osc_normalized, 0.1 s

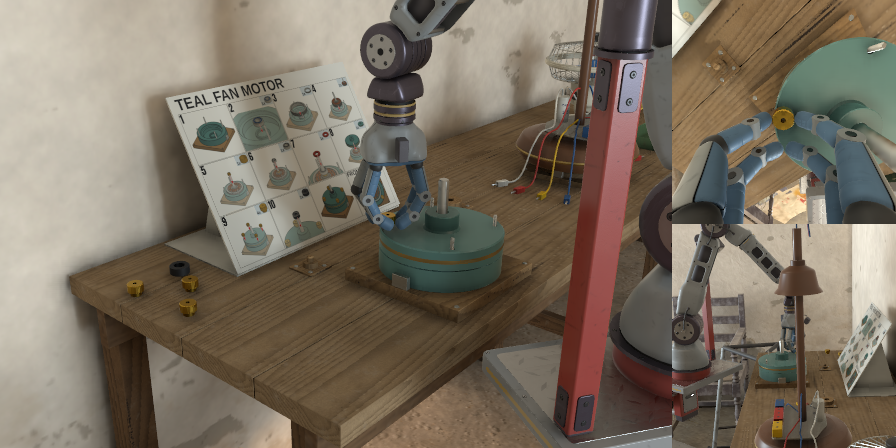R 653 260 110, 1 0 -100, -6 -100 0, 25, tips 19 -21 147, 18 20 147, -18 9 143, -18 -9 143. Base. Camera -348 608 530, 90 -23 -38, -26 -97 0

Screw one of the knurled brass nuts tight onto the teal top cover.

[0.009, -0.025, 0.002, -0.007, -0.005, 0.348, 0.53, 0.000, 0.000, 0.000, 0.000, 0.000, 0.000, 0.000, 0.021, 0.006, 0.000, -0.021, 0.006, 0.000, 0.000, 0.000]
